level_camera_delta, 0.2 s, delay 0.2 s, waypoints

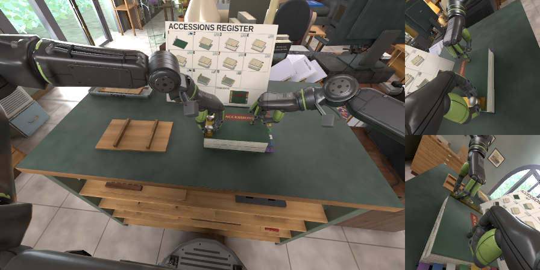R 171 372 380, -34 93 12, -88 -36 30, 0, tips 21 44 80, 17 51 125, 6 44 75, -10 40 66, -20 34 61. L 20 361 344, -1 100 0, -91 -1 -41, 16, tips 16 -33 124, 24 -62 125, 6 -66 125, -10 -41 57, -21 -40 52. Base. Head 7 49. Camera 441, 0 75 66, 100 0 0

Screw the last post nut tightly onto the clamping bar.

R500510499499500498500t500500500i501498499m500499499r500500500l500500500 L498499504499576499485t498487496i499506498m499509497r499498499l500499499 B500500500
